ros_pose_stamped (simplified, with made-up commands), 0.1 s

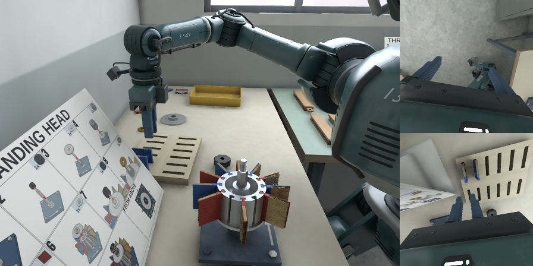R 515 -196 142, 0 0 -100, -26 -97 0, 19. L -4 561 175, -1 0 -100, 84 -54 -1, 110. Base. Camera 472 428 449, -11 -88 -45, -99 12 0
right_pose: {position: {x: 0.5147, y: -0.1964, z: 0.1423}, orientation: {x: 0.992, y: -0.129, z: -0.002, w: 0.001}}
right_gripper: {position: 0.0190}
left_pose: {position: {x: -0.0036, y: 0.5610, z: 0.1746}, orientation: {x: -0.877, y: -0.480, z: 0.003, w: 0.003}}
left_gripper: {position: 0.1100}
base: {forward: 0.0000, left: 0.0000, turn_left: 0.000}

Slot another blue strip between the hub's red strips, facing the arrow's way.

right_pose: {position: {x: 0.5343, y: -0.2313, z: 0.1124}, orientation: {x: 0.991, y: -0.135, z: -0.002, w: 0.004}}
right_gripper: {position: 0.0195}
left_pose: {position: {x: -0.0034, y: 0.5613, z: 0.1748}, orientation: {x: -0.877, y: -0.480, z: 0.003, w: 0.004}}
base: {forward: -0.0001, left: 0.0000, turn_left: 0.000}
